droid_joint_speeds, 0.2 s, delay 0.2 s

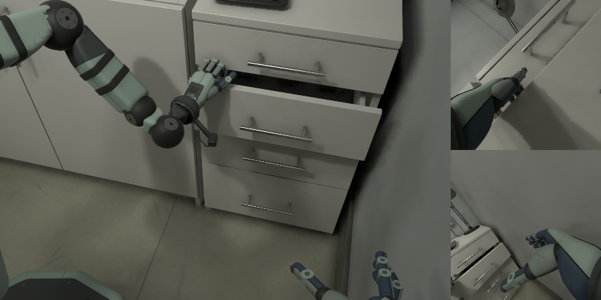R joints 145 104 56 118 41 -10 -13, 479 -328 335, 34 88 -33, 92 -39 -7, 81, tips 13 -10 103, 18 89 104, 3 90 105, -11 90 102. L joints 86 24 41 85 -28 94 -66, 644 241 106, 70 42 -58, -49 -31 -82, 0, tips 54 -80 67, 19 -68 88, 4 -71 93, -11 -66 89. Torso joints 463. Camera 249 -457 805, 33 56 -76, 86 -51 0

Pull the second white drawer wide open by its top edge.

[0.00, 0.00, 0.00, 0.00, 0.00, 0.00, 0.00, 0.00, 0.000, 0.000, 0.000, 0.000, 0.000, 0.000, 0.000, 0.000, 0.000, 0.000, 0.000, 0.000, -0.01, -0.07, -0.08, 0.08, -0.02, 0.12, 0.07, 1.00, 0.000, 0.000, 0.000, 0.000, 0.000, 0.000, 0.000, 0.000, 0.000, 0.000, 0.000, 0.000, 0.000]
